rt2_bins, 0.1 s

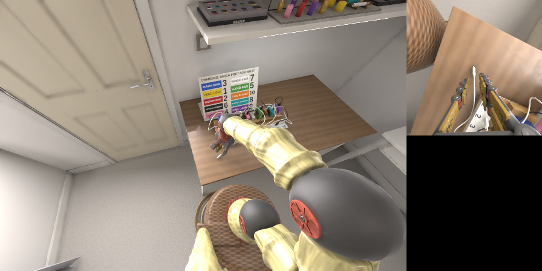R 373 86 73, -1 -1 -100, 72 69 -1, 27. Base. Camera 41 192 812, 51 0 -86, 1 -100 0

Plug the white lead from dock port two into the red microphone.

0 128 127 119 128 128 128 203 128 128 128
